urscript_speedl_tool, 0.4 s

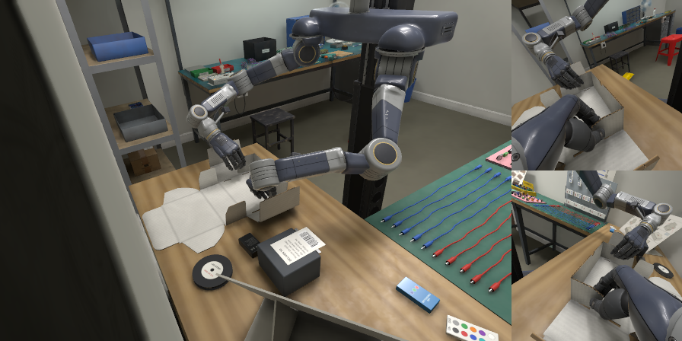R -101 584 974, 34 93 10, 57 -12 -81, 0, tips 15 42 124, 21 56 126, 4 54 126, -11 47 120, -28 51 109. L 10 583 778, 26 93 25, 42 12 -90, 0, tips 17 -40 123, 21 -53 126, 4 -52 125, -12 -45 121, -27 -49 110. Base. Camera 637, -4 54 84, 100 7 0

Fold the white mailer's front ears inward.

speedl(in_tool([-0.026, -0.003, 0.015, -0.01, -0.46, 0.00]), a=5) # right
rq_move(255) # right
set_thumb([-0.002, -0.005, 0.003]) # right
set_index([0.000, 0.000, 0.000]) # right
set_middle([0.000, 0.000, 0.000]) # right
set_ring([-0.001, 0.003, 0.002]) # right
set_little([0.000, 0.000, 0.000]) # right
speedl(in_tool([-0.024, 0.004, 0.015, 0.01, -0.46, 0.00]), a=5) # left
rq_move(255) # left
set_thumb([-0.002, 0.004, 0.001]) # left
set_index([0.001, -0.006, 0.003]) # left
set_middle([0.002, -0.003, 0.001]) # left
set_ring([0.000, 0.000, 0.000]) # left
set_little([0.000, 0.000, 0.000]) # left
set_base([0.000, 0.000, 0.000])
